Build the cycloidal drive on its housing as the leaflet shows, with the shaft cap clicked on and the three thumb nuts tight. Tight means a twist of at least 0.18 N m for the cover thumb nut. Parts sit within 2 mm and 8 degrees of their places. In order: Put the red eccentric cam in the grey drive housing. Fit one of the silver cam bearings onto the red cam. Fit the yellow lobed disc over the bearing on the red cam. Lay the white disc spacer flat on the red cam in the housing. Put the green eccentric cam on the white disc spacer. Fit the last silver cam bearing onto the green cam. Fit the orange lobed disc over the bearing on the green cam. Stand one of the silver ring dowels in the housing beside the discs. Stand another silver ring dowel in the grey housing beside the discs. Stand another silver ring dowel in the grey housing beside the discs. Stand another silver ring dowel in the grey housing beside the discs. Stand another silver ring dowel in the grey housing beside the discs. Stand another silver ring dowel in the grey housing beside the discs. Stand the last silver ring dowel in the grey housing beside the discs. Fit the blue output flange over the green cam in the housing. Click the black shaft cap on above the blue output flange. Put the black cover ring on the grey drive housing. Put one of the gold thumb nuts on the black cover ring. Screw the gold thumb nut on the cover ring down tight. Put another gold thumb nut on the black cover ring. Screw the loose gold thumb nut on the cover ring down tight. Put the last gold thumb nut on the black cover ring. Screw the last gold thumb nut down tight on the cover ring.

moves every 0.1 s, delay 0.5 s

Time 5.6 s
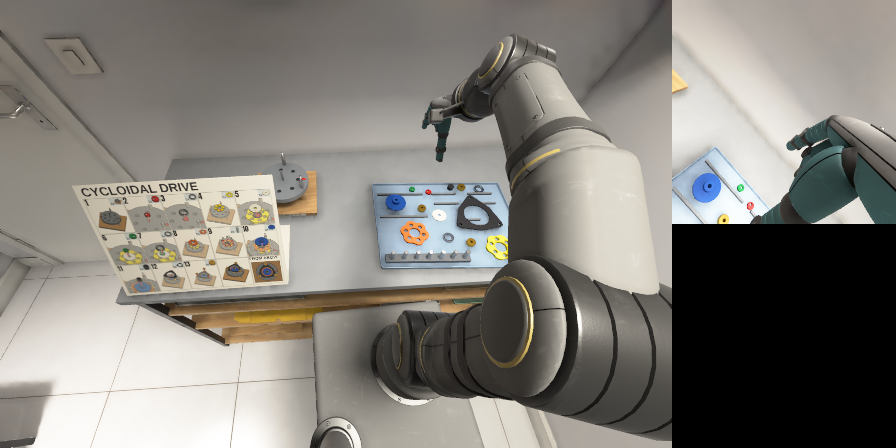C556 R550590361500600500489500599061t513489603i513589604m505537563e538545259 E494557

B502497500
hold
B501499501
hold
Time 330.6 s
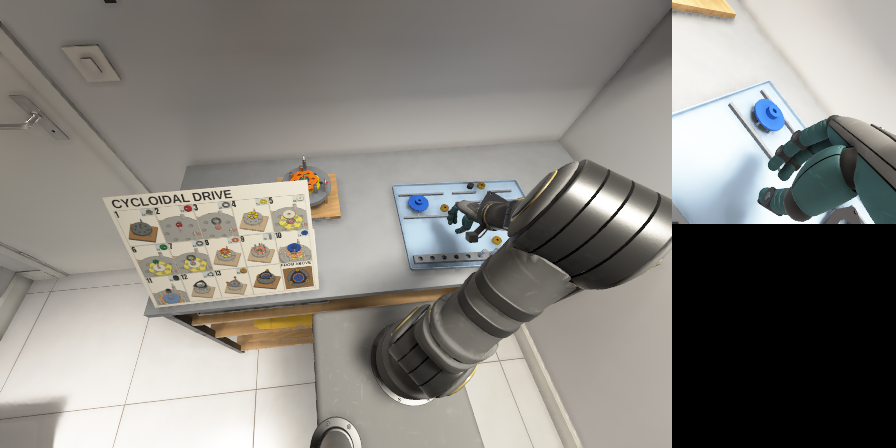C557 R585651345499600501481499598016t513525604i520553605m506554605e555549280 E494557

R508501496
hold
hold
hold
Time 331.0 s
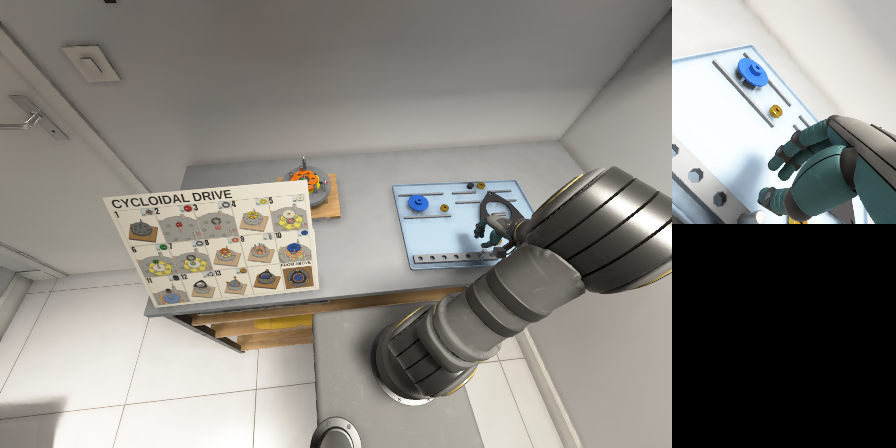C557 R600653336499600501492499600016t513525604i520553605m506554605e560550280 E494557

hold
hold
R499500501
hold
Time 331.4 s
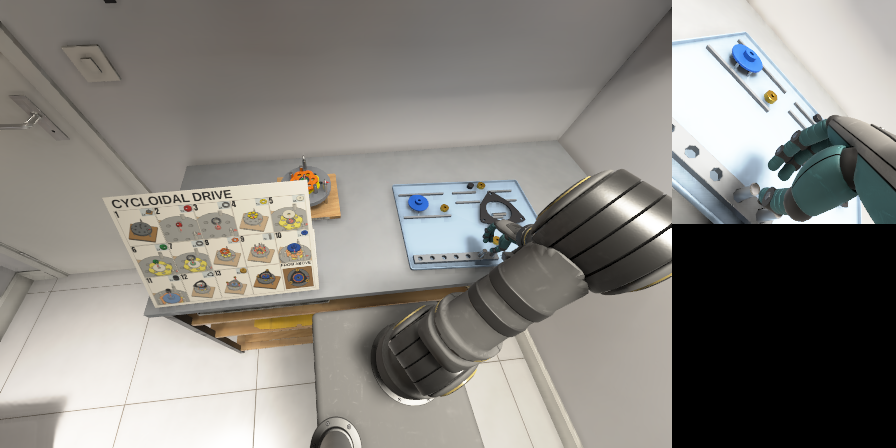C557 R604654333500600500495500600016t513525604i520553605m506554605e561551279 E494557

hold
R499505500500501500500
R499509500
R498515499500502500500
R499517500
R499517500
R499515500
R499511500
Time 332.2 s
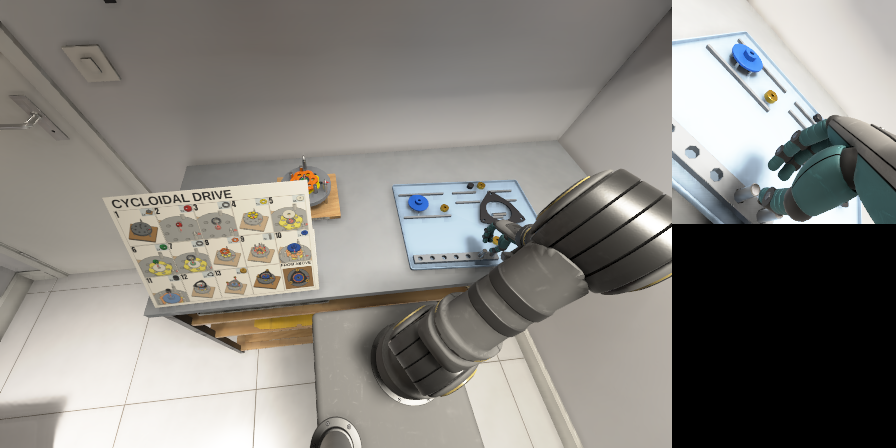C557 R603654333500600500495500600016t513525604i520553605m506554605e561551280 E494557

R500507500
R500504501
hold
hold
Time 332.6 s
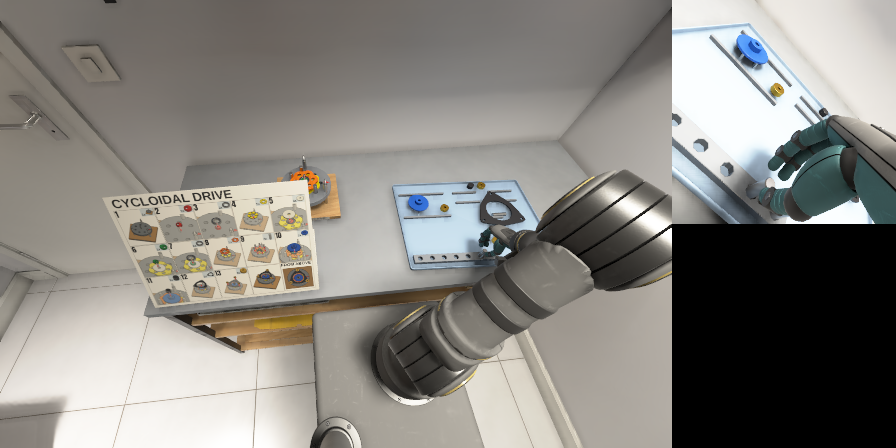C557 R603660333500600500497500600016t513525604i520553605m506554605e564552281 E494557

hold
hold
Rt500505500i500496500m500495500
hold
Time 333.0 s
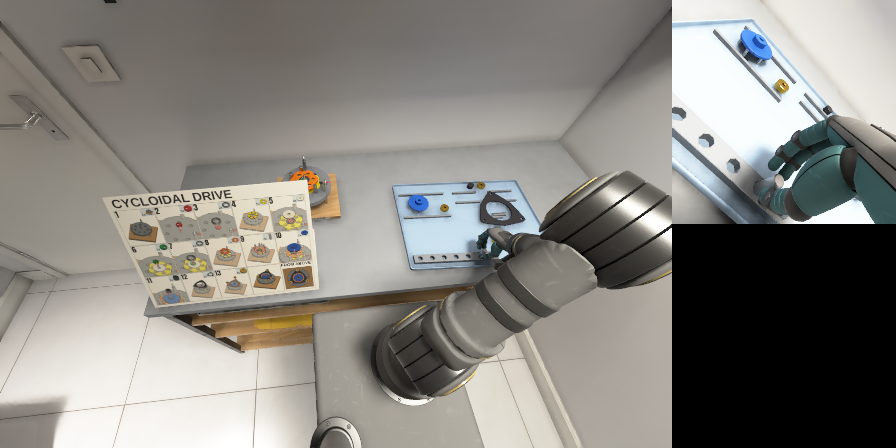C557 R603662333500600500497500600016t513525604i520553605m506554605e566553282 E494557

Ri500496500m500495500
Rt500505500i500496500m500495500
Rt500499500i500496500m499500500
R500500500i500495500
Ri500495500
Rt500502499i499497500m500499499
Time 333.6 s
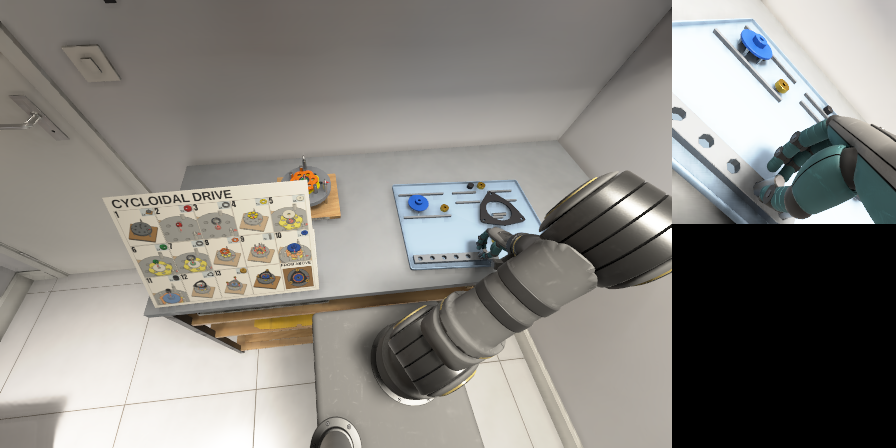C557 R603662333500600500497500600010t513528605i520551605m506551605e566554282 E494557

R500499500t500507498i499499499m500497499
R500498501t500510497i499499498m500495498
R500494501t500508498i499499499m500496499
R500491501i499498499m500495498
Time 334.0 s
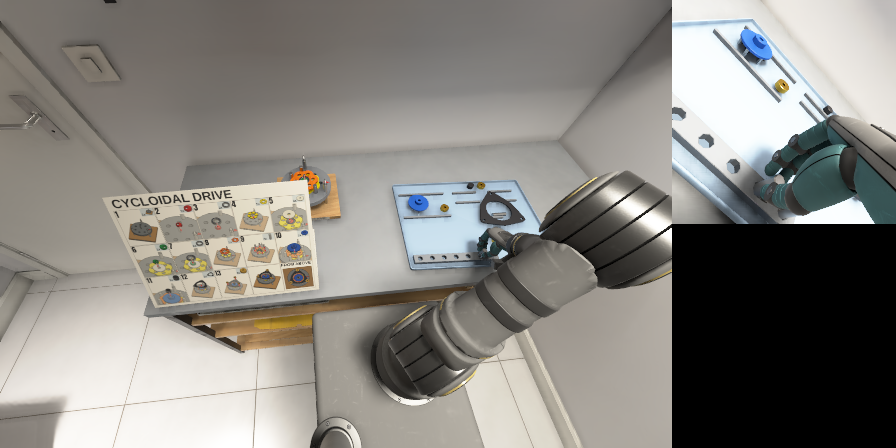C557 R603662333500600500497500600008t513528605i520546605m505550606e566554282 E494557

R500487500
R500484500
R499481501
R498479501
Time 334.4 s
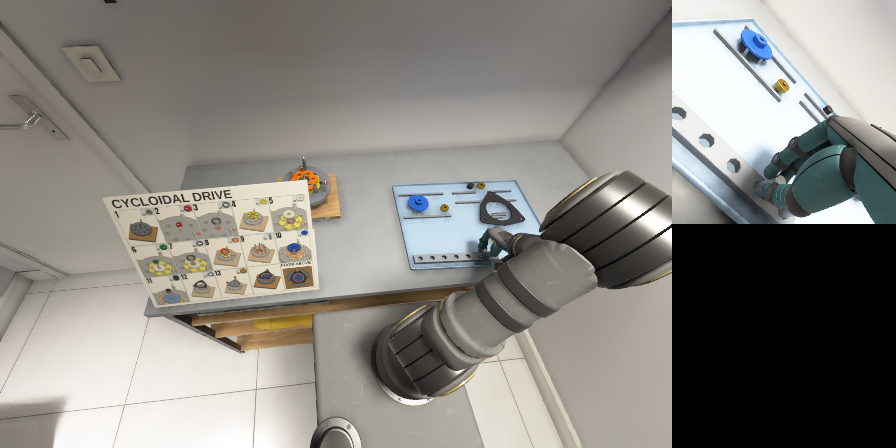C557 R603662333500600500497500600005t513530604i520544605m505549605e566553282 E494557

R489480504500496501500
R474483509501491501500
R456487516501485501500
R443490520501480500500
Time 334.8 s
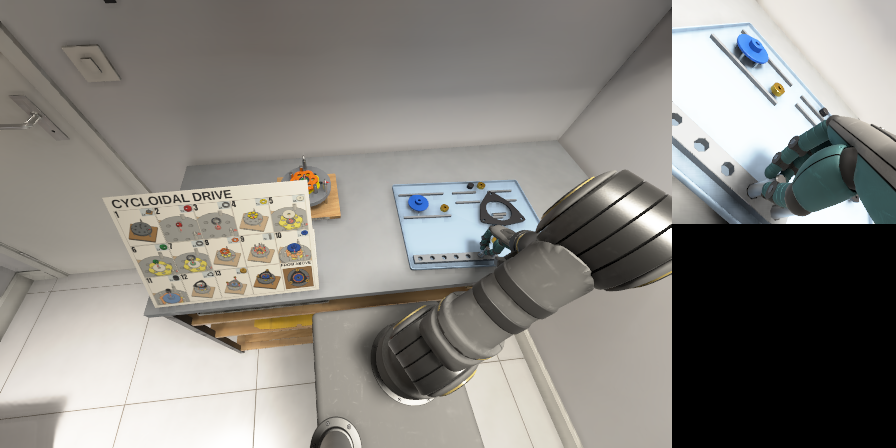C557 R603659333500600500497500600004t513530604i519544605m505549605e564552281 E494557

R435491522501478500500
R433492523501477500500t500507498i500499500
R432492523501476500500
R432492523501476500500
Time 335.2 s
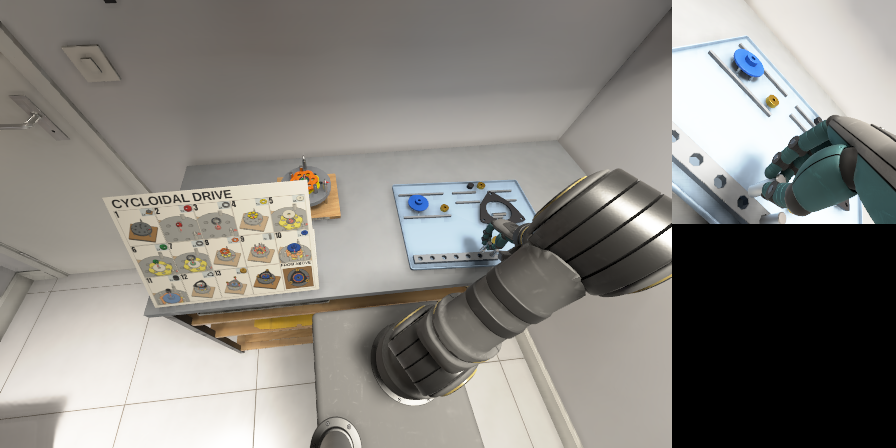C557 R600652334500600500494500600004t513530604i519544605m505549605e559550279 E494557

R431492523501476500500t500506498m500494497
R431492523501477501500
R432492523501477501500
R432492523501476501500
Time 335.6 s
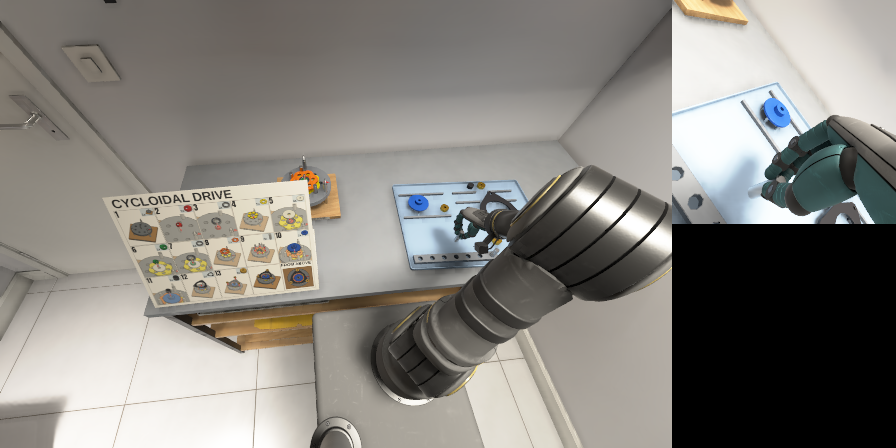C557 R581649341500600501471499596004t513531604i519544604m505549605e552547277 E494557

R432492523501476501500
R432491523501476501500
R433491523501477501500t499508497m499494497
R432491523501477501500t499509497m499493497
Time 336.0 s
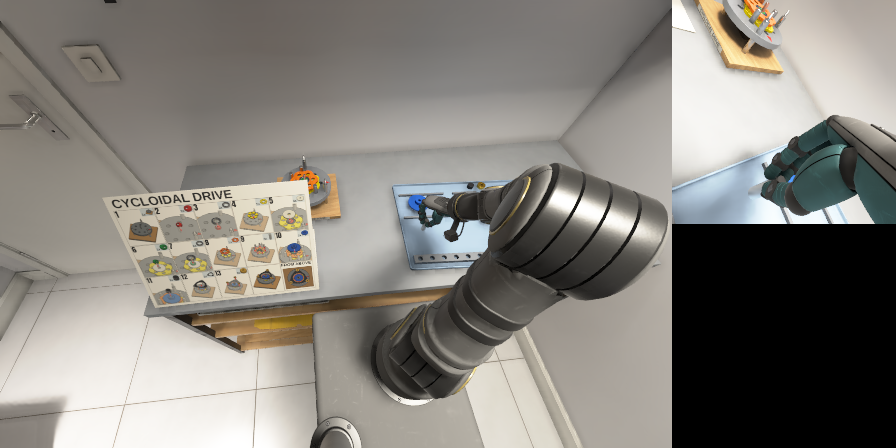C557 R559647348500600502447498585004t513531604i519544605m506549605e547547278 E494557

R432492524501477501500t499508498
R432492524501476501500t499506498i500501500m500494498
R432492523501476501500t499508498i500500499
R433491523501476501500t499509497i500499499m500493497
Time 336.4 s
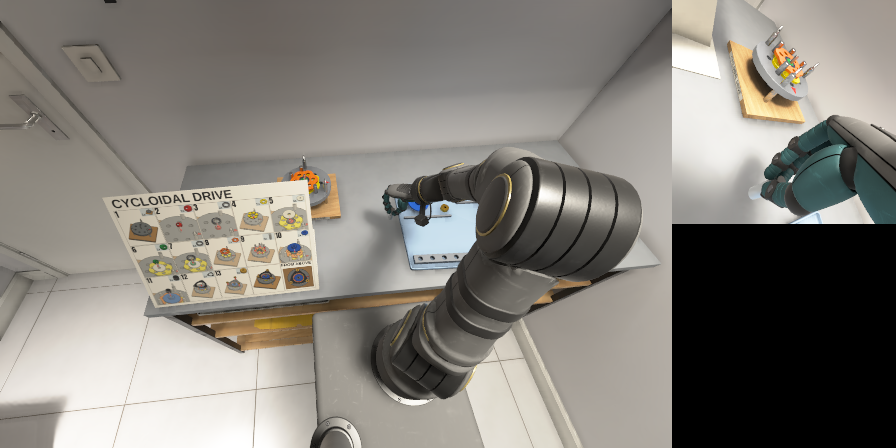C557 R537644356499600503427497568004t514530604i519544605m506549605e545547281 E494557

R434491522501478501500
R438492521501479501500m499492496
R445493518501481501500t498509497i500499500
R454495515501484501500
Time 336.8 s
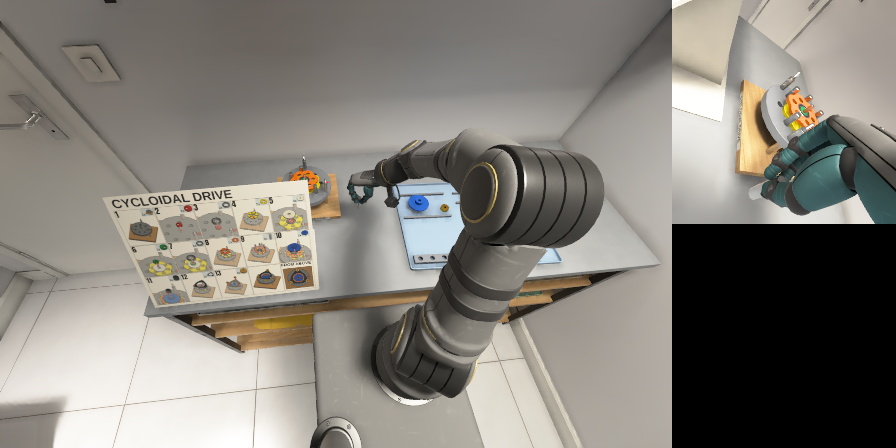C557 R515642363497600503411496546003t514531604i519544605m505549605e545550289 E494557

R465496512501488501500
R475497509501491501500
R484497506
Rt498507497i500501500
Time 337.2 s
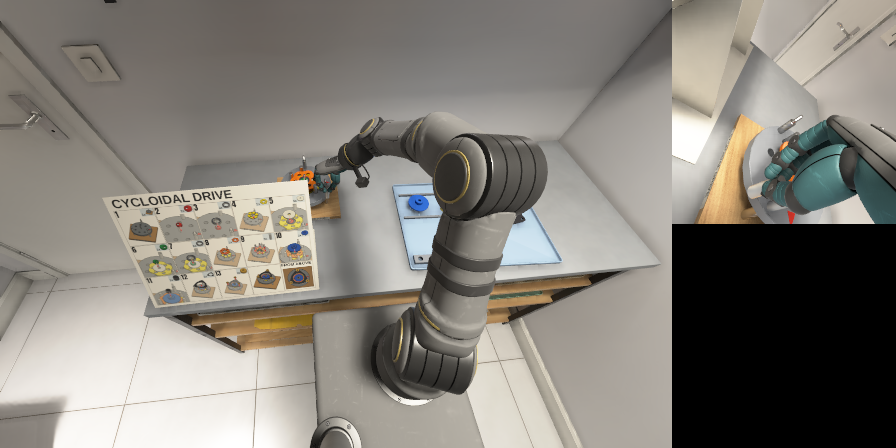C557 R493639370496600502403496522003t514531604i520544604m505549605e542556301 E494557

Rt498505498m500494497
hold
R501500500t498503499m500496498
hold
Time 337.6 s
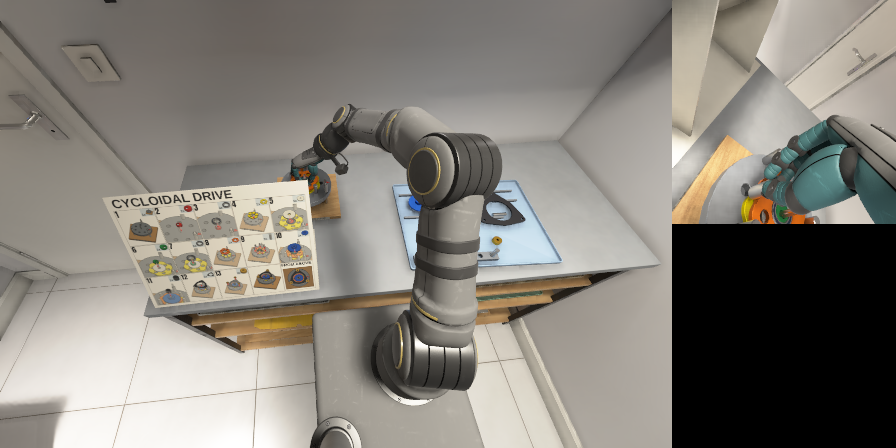C557 R480638375495600502400495506003t513531604i520543604m505549605e538562309 E494557

hold
hold
hold
R501499499
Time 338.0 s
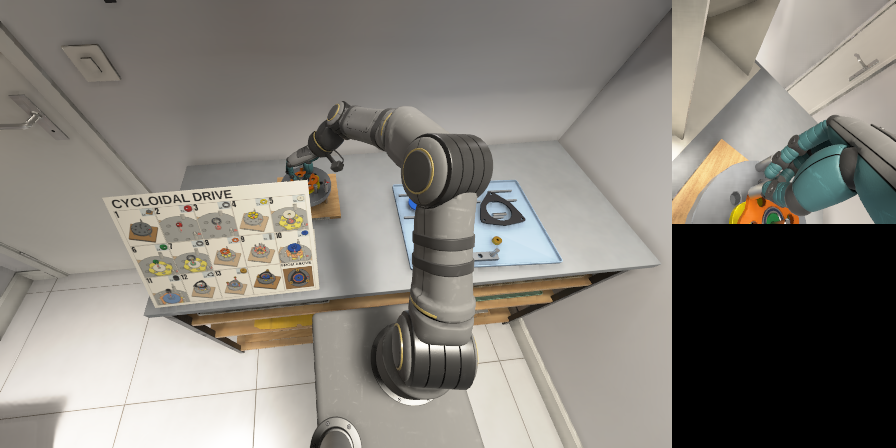C557 R478637376495600503400494504004t513531604i520544604m505549605e537563310 E494557

hold
hold
R501499500
hold
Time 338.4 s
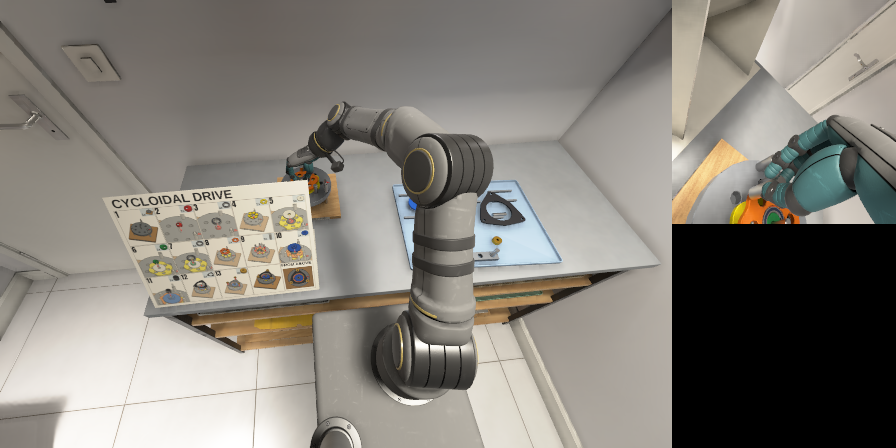C557 R478637376495600503400494504004t513530604i520544604m505549605e537563310 E494557

hold
R500501500500499499500
R500503499
R499505498500499498500
R499506498
R499507498
R500507499500500499500
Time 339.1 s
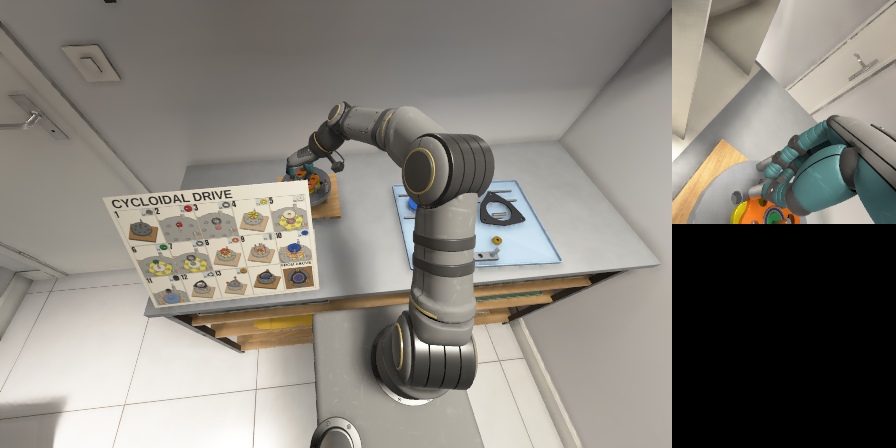C557 R478637375495600503400494504004t513530604i520544604m505549605e537563310 E494557

R500507500
R500507500
R500507501
R501507501
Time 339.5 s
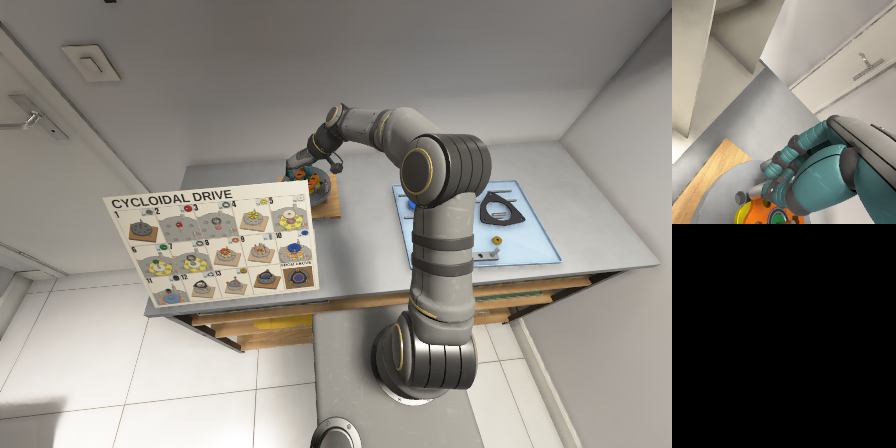C557 R478639375496600503400496503004t513530604i520544604m505549605e536563310 E494557

R501507501
R501507500
R501507500
R501507500
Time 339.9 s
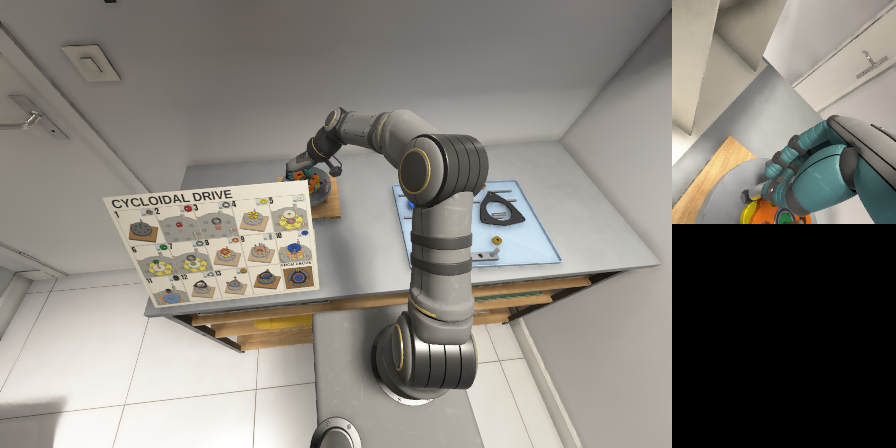C557 R477641375497600503400497503004t513530604i520544604m505549605e536564311 E494557

R501507500
R500507500
R500506500
R500504500
